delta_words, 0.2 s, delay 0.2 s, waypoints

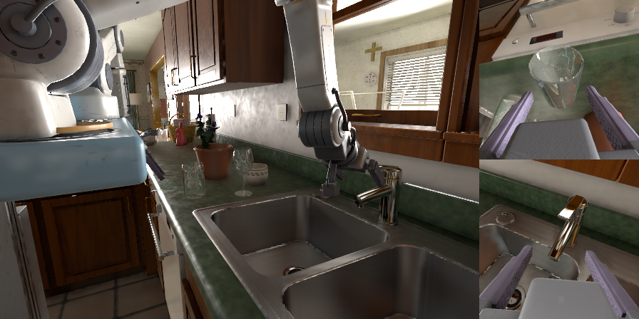R 278 178 592, 57 56 60, 72 0 -69, 80. L -317 271 1003, 52 85 7, -26 8 96, 80. Camera 503, 0 21 98, 100 2 0

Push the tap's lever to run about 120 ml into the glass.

R right 0 L down 36 near 4 ccw 1
